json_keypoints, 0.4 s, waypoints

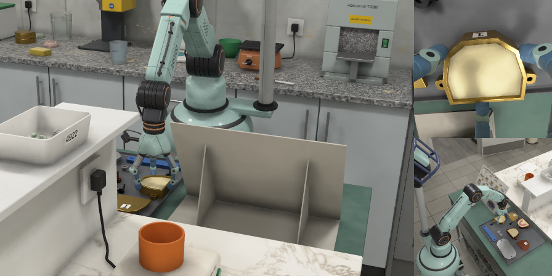R 533 35 31, 0 0 -100, -82 58 0, 83, tips 0 -49 147, 43 24 147, -43 24 146. Base. Camera 1974 621 741, -90 -27 -35, -30 95 3
{"arm": {"points": [533.0, 35.0, 151.3, 574.6, 5.6, 31.1, 490.9, 64.9, 31.5], "thumb": [0.0, -49.4, 146.5], "index": [42.5, 24.4, 146.6], "middle": [-43.1, 24.2, 146.5]}, "base": [0.0, 0.0, 0.000]}

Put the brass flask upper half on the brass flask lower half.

{"arm": {"points": [527.6, 51.3, 226.0, 558.8, 20.7, 105.9, 496.3, 82.4, 106.0], "thumb": [0.0, -28.0, 142.7], "index": [11.2, 6.5, 136.8], "middle": [-12.9, 7.8, 137.3]}, "base": [0.0, -0.1, 0.000]}
